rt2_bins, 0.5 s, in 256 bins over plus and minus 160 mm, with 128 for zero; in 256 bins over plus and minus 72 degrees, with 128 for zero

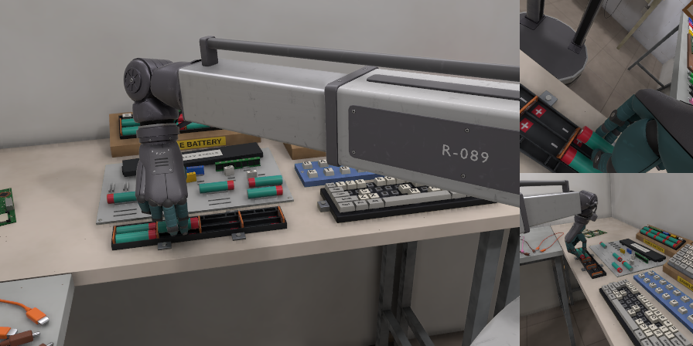R 640 279 24, 23 -7 -97, -92 31 -24, 13, tips 15 33 122, 24 61 123, 7 62 123, -8 29 64, -17 31 56. Base. Camera -117 513 494, 80 -41 -44, -47 -88 -4

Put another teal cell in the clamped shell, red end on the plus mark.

0 129 128 121 128 128 128 255 129 128 128 128 128 128 128 128 128 128 128 128 128 128 128 128 128 128
